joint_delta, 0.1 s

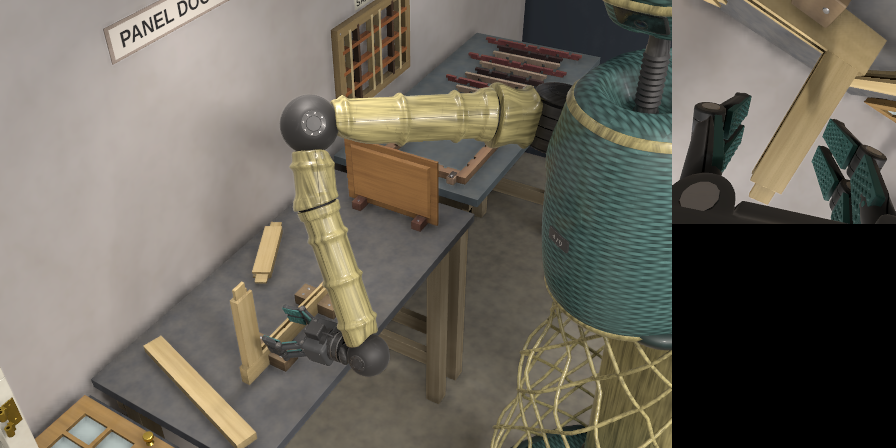R joints 102 13 29 111 49 109 151, 706 -258 157, 57 -80 -17, 77 59 -24, 74. Torso joints 790. Base. Camera 964 976 1397, -25 -75 -61, -93 36 -7

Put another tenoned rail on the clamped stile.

R556529493562525447431500 T498
